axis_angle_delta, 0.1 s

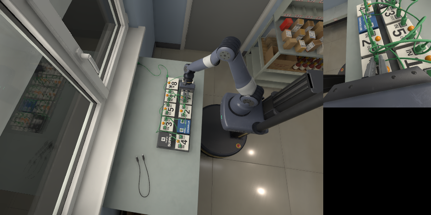R 455 -15 843, 1 71 -70, 100 -1 1, 12. Base. Camera 555 520 1935, 5 -38 -93, -99 -13 -1

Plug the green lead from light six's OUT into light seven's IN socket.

position: -0.1 0.0 -0.4; rotation: -0.87 0.50 0.03 0.4; gripper: 0.0
base: 0.0 0.0 0.0
